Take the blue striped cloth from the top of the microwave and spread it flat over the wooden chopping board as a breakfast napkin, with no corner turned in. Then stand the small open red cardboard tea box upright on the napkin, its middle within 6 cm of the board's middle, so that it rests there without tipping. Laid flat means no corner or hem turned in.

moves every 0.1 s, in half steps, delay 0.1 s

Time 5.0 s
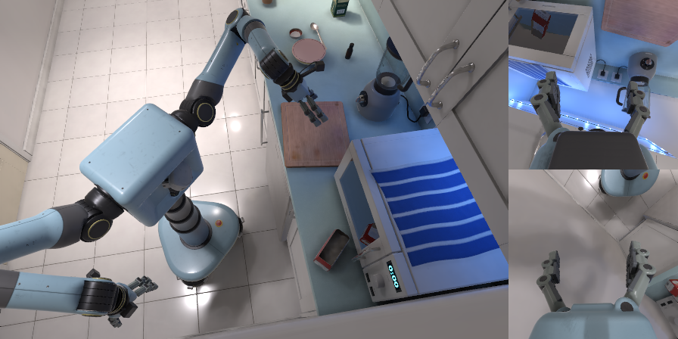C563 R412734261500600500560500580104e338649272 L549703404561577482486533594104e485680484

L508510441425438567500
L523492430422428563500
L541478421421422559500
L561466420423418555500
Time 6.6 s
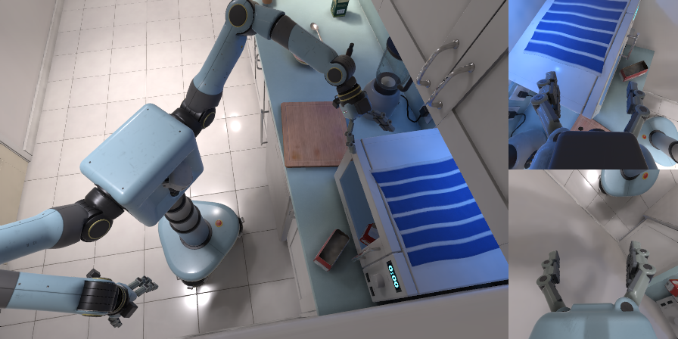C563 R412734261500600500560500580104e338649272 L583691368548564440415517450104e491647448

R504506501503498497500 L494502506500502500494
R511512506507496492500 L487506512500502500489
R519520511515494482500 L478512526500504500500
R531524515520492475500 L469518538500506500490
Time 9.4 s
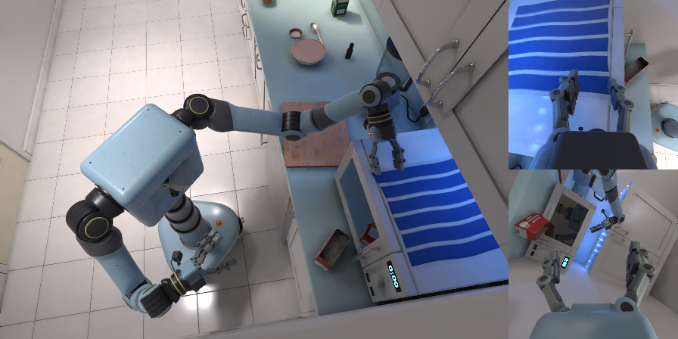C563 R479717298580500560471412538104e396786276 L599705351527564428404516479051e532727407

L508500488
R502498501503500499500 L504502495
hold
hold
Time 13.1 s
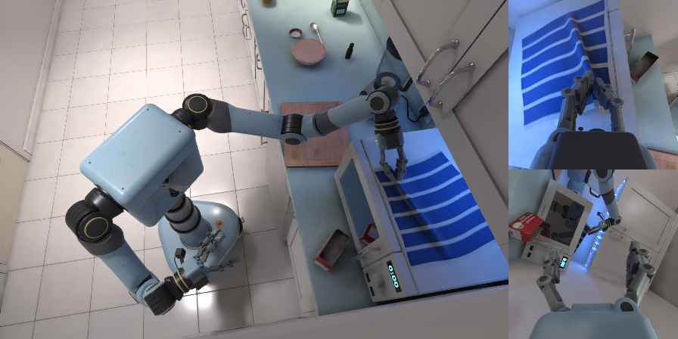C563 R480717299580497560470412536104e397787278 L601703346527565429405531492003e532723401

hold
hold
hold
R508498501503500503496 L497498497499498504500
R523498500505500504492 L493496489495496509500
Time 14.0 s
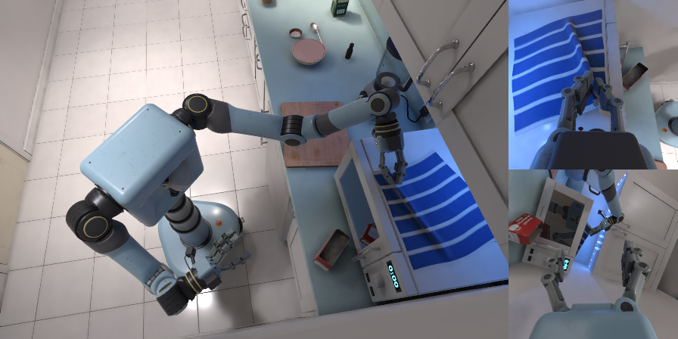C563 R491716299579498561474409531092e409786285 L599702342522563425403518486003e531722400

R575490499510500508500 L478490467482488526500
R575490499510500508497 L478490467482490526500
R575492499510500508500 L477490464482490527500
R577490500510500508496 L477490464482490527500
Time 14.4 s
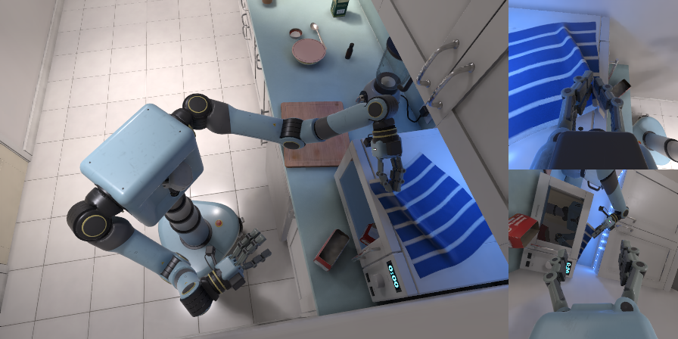C563 R506714299579497562478405524084e424780293 L594700335518557420403498477003e531724398

R575490497510500508500 L479492465482490526500
R575490497511500506496 L478494467482490526500
R575490497511502506500 L478496467482488526500
R575492497510502508500 L477496464482488526500
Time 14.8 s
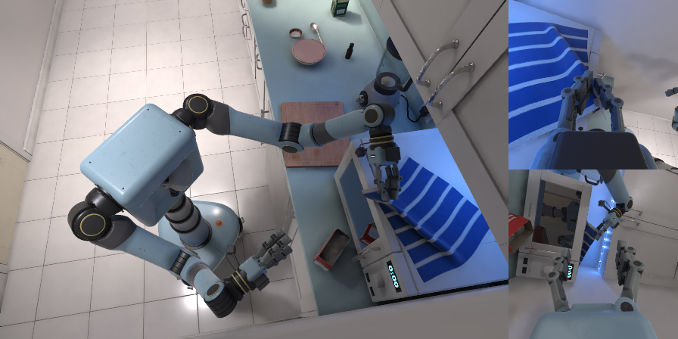C563 R522712300578497563483403517076e434773296 L590699327514550414407477471003e530727396

R575490499510500508500 L477496464482490526500
R575490497510500508500 L477498464482490527500
R577490498510500508500 L479500465482490527500
R575490497510502508500 L479500465482490526500
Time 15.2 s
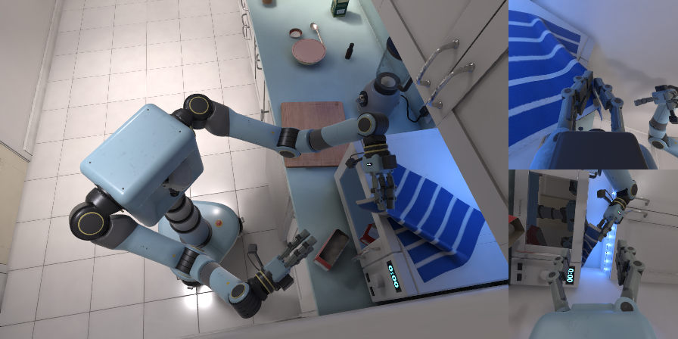C563 R539711300577497564489401509076e443762296 L585698319513540409417454468003e528734393

R575490499511502506500 L479500465482490526500
R572490500511502506500 L478502467482490526500
R563492501508502507500 L480504472485490524500
R551492501508502507500 L485502478486492521500
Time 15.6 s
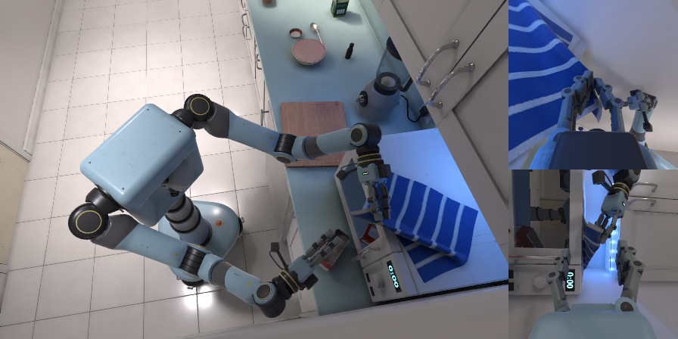C563 R553709301577497564493400503076e448754295 L582699313513532406428439469003e526738391

R533494501509500505500 L489500483489494513500
R520496503509500505500 L491500490493496508500
L495500496
L498498499499500502500
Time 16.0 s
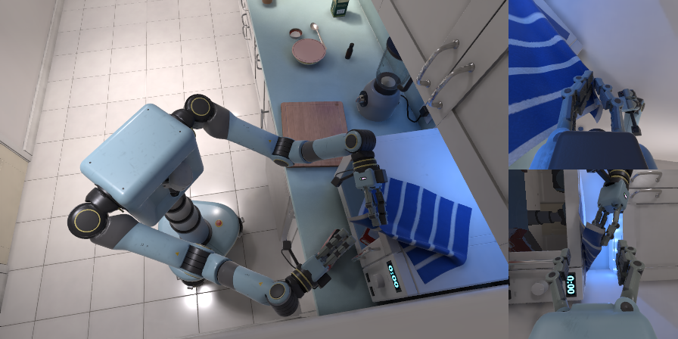C563 R559709302576497564497400498076e451748294 L580699310514528405435430470003e524742390

hold
hold
hold
L497500501
hold
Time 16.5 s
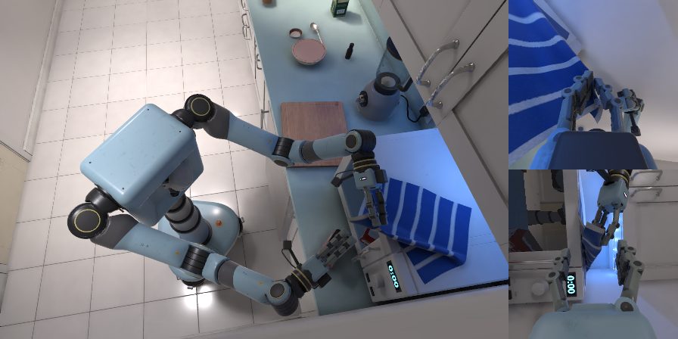C563 R559709302577497564497400498076e451748294 L580699310514528405435430470003e524742390

hold
hold
L500498500495498502500
L503498499489494507500
L503500499483488513500
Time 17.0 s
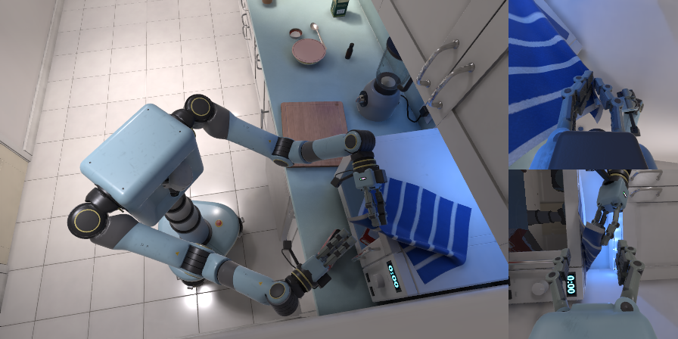C563 R559709302577496564497400498076e451748294 L580699310515526405436429471003e524743390

L503500497477484517500
L505502498472484520500
L505502498472484520500
L505502498472482520500
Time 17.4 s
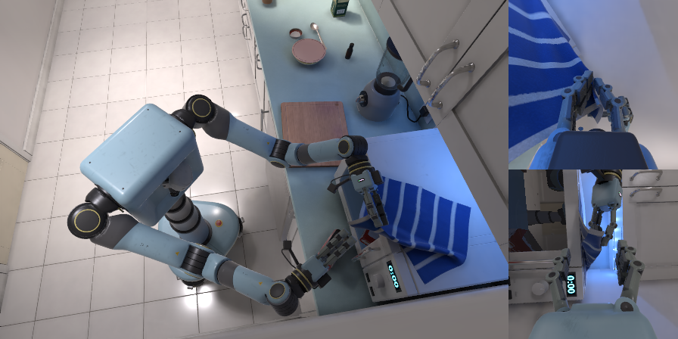C563 R559709302577497564497400498076e451748294 L581700309524510403450416479003e521752393

L503500497472482520500
R498496499 L504502495474484518500
L505502498477486517500
L503500499481490512500
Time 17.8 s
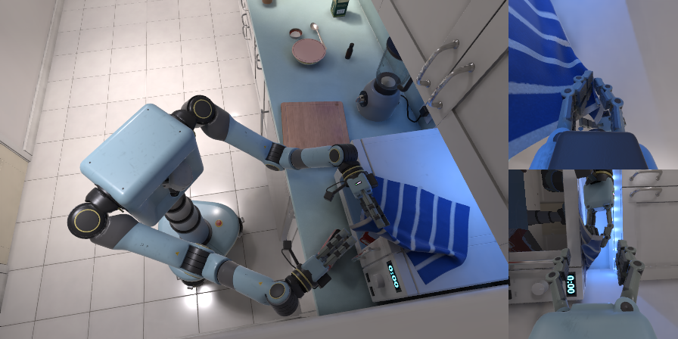C563 R559708302577496564497400498076e451747294 L582700308533498406462408488003e518758393

L501500498487492506500
L498498499495496502500
L500500500
hold
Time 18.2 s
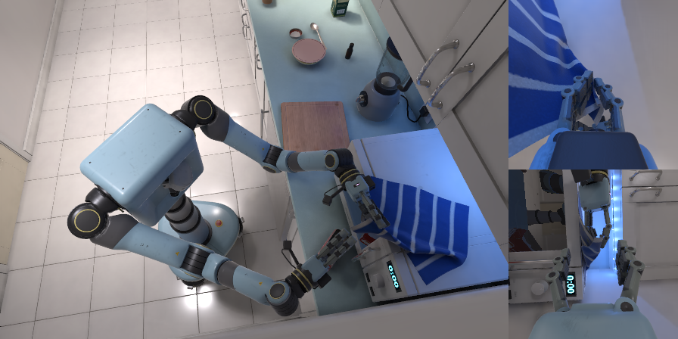C563 R559708302577497564497400498076e451747294 L582700308537493407467406494003e515761393

R499500502
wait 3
L497498501
hold
hold
L498498499
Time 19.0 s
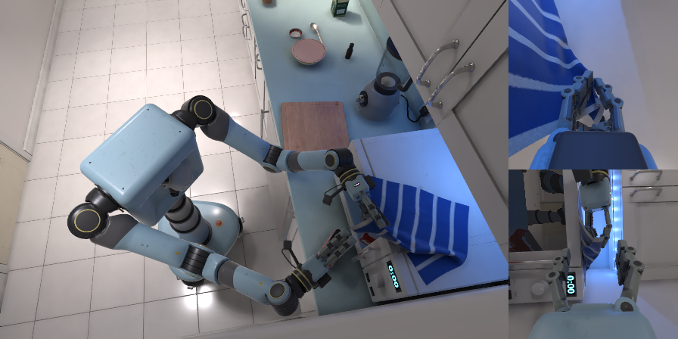C563 R559709302577497564497400498076e451747294 L582700308537493407467406494003e515761393

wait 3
R504496506506496502497
R510494512514492503491
R519492519518490504500
R523492525518488504493
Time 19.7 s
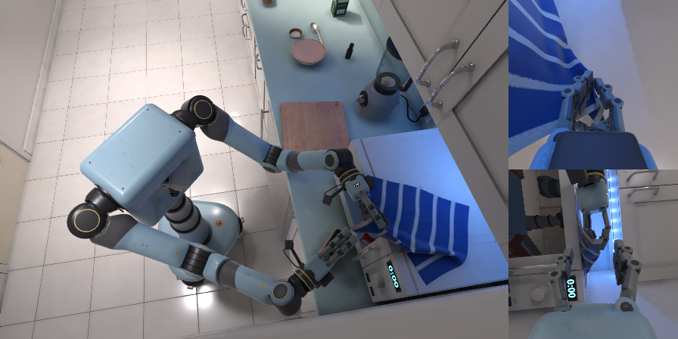C563 R561708303575494566499400492067e452746293 L582700308537493407467406494003e515761393

R526488528518488504500
R525488526518488504493
R519492519516490504500
R513494511516490504500
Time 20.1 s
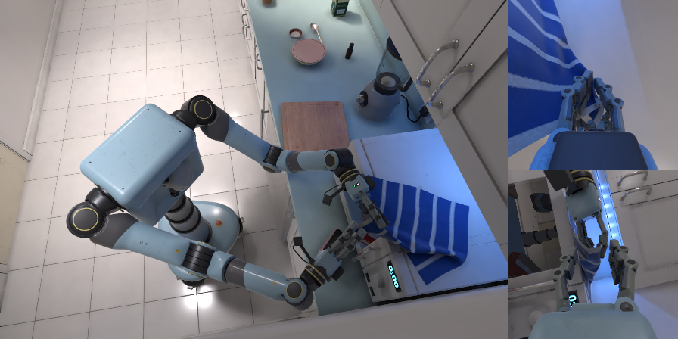C563 R566706309568487572504402479054e455736293 L582700308537493407467406494003e515761393

hold
hold
hold
R497498501500500500460
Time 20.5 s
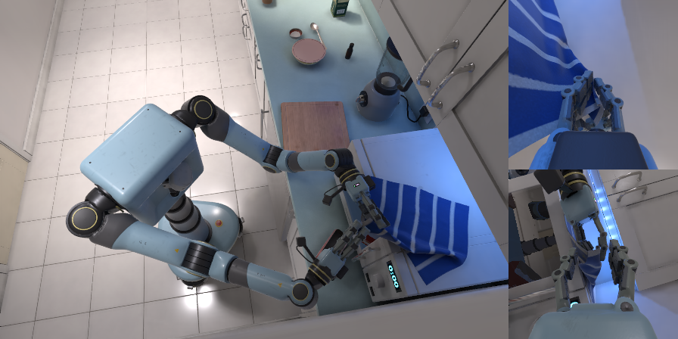C563 R567706310566484573505403475054e456733293 L582700308537493407467406494003e515761393

R499498502500500500460
R499498502500500500460
R500498500500500500460
R498500499
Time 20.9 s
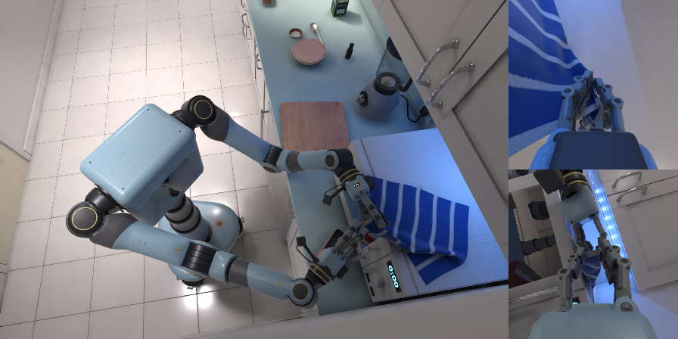C563 R567706310566484573505403474014e456733293 L582700308537493407467406494003e515761393

hold
hold
hold
hold
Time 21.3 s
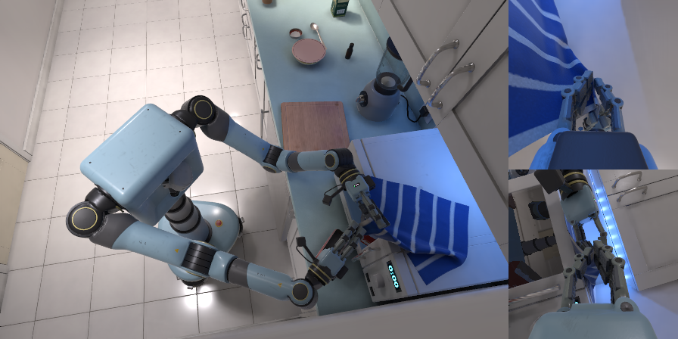C563 R567706310566484573505403474002e456733293 L582700308537493407467406494003e515761393

hold
hold
hold
L499498502500500500523
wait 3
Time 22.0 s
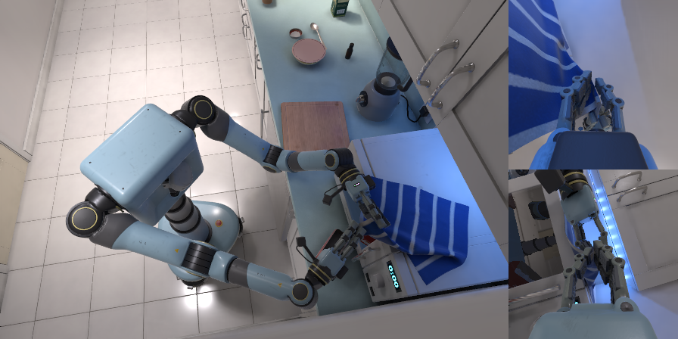C563 R567706310566484573505403474002e456733293 L582700308537493407467406494019e515761393

hold
hold
L497498503
L494494511
L489490524501500498500
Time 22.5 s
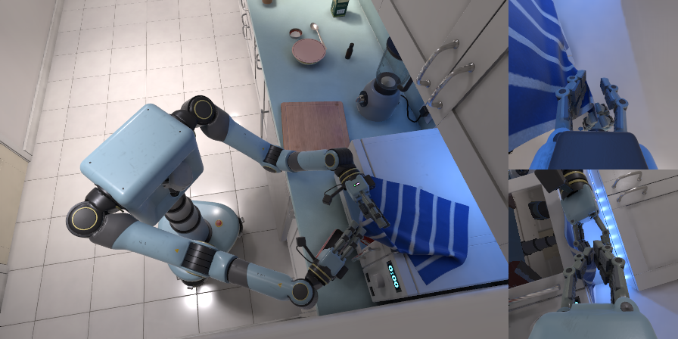C563 R567706310566484573505403474002e456733293 L582700309537493407467406493026e515761394

L483482541505500498500
L483480553517502489500
L487482559533506478500
L495486560545508469503
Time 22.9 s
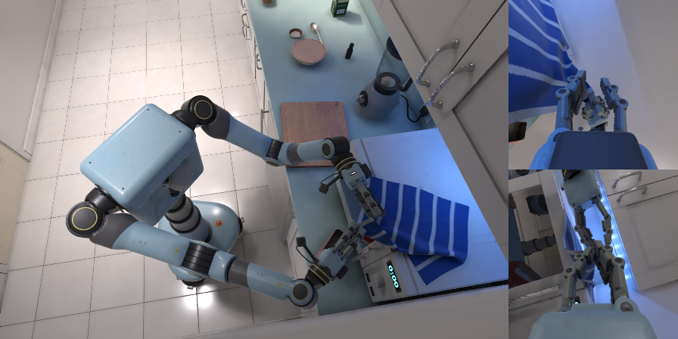C563 R567706310566484573505403474002e456733293 L579697318536501407460410484026e519759402

L502486560553510464500
L507488562558510463500
L514490562560508462500
L516492561561508460505
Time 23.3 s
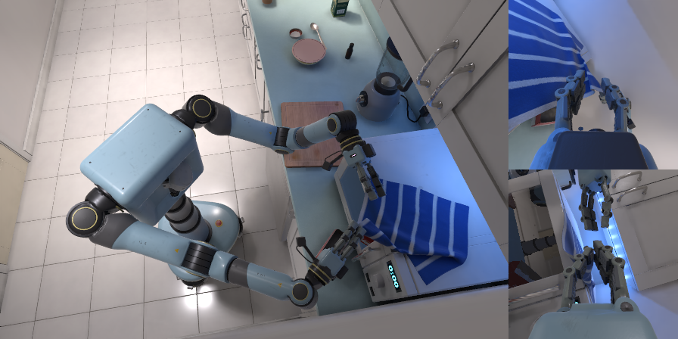C563 R567706310566484573505403474002e456733293 L581694331534528410438435456029e526746407

L521494561561510460500
L527500556560510462500
L536510549558508461503
L538518535558506461505
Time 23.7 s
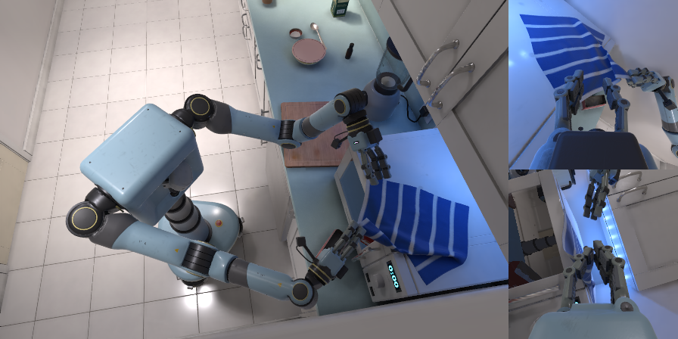C563 R567706310566484573505403474002e456734293 L585694341539550422423471443036e529737406

L538522518556506463500
L530520506549506469503
L519516500539504476500
L509508499525502483500
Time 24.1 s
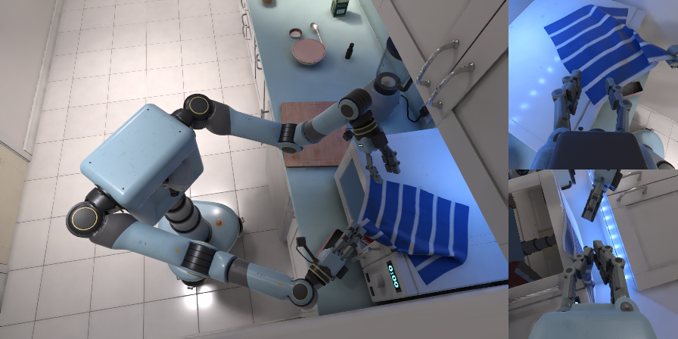C563 R567706310566484573505403474002e456734293 L593699345550565442418513444042e529731396

hold
L500500500
hold
hold
L501502496499478497500
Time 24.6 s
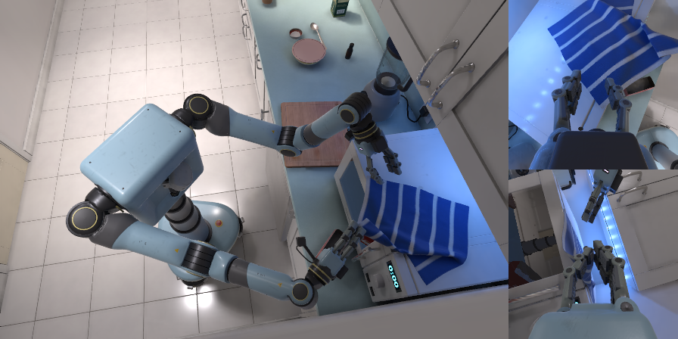C563 R567706310566484573505403474002e456733293 L593699345552566446419519445042e529731394

L501508492499454496500
R498498499 L495516479499440496500
L491522471499434496500
L489530473499432496500
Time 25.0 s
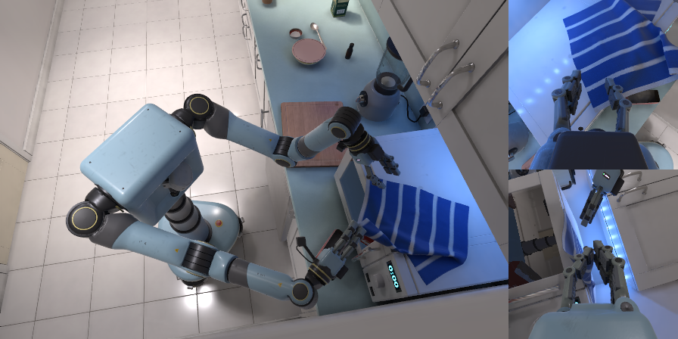C563 R567706310566484573505403474002e456733292 L593702342570564467444520419042e523737381

L489532477499434496500
L492532487499446496500
L494528494499460496500
L497520501501476498500
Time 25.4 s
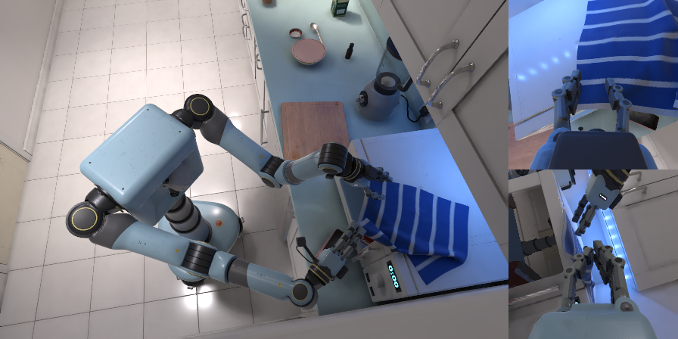C563 R567706310566484573505403474002e456733293 L592709339579562495478520404042e513742366

L497514501500490500500
hold
L500504500
hold
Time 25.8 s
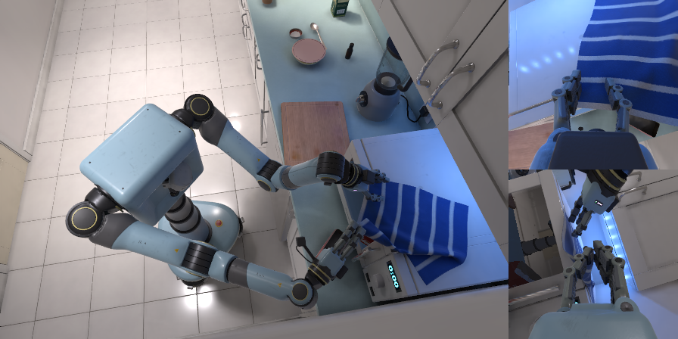C563 R567706310566484573505403474002e456733293 L591710339579561498483520404042e512742365

hold
L501504498504504501490
L501506498508508501490
L501506496513510500490
L499506496515512501490
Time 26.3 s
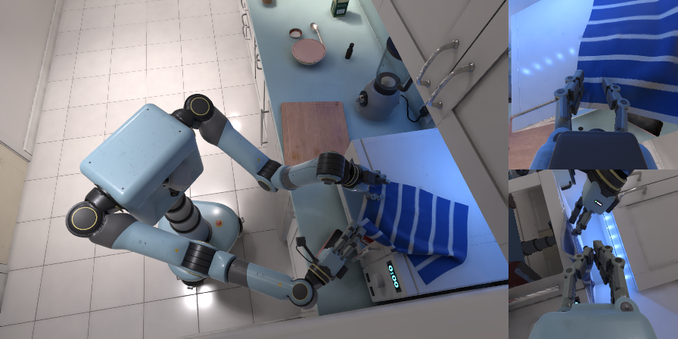C563 R567706310566484573505403474002e456733293 L591710339579561499480524405033e512742365

L499504496513512500490
L501504498510510501490
L502502501506506502490
L502500501502502501492
